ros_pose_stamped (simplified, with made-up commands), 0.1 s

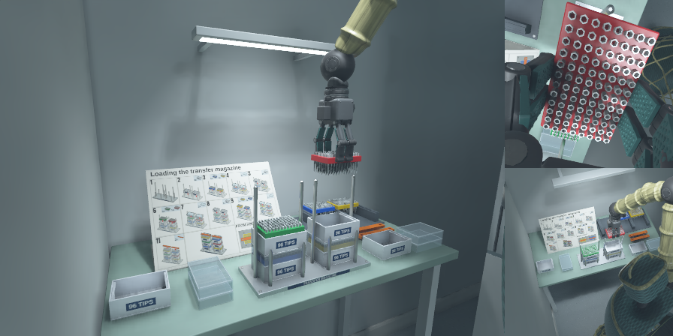R 548 -322 321, 0 -1 -100, -91 41 0, 73. Base. Camera 216 389 423, 65 -74 -18, -75 -66 0
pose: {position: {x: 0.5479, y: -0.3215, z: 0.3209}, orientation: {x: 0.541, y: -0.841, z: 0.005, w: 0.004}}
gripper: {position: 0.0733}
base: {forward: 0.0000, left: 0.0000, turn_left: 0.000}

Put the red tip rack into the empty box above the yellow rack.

pose: {position: {x: 0.5474, y: -0.3207, z: 0.3056}, orientation: {x: 0.541, y: -0.841, z: 0.008, w: 0.007}}
gripper: {position: 0.0615}
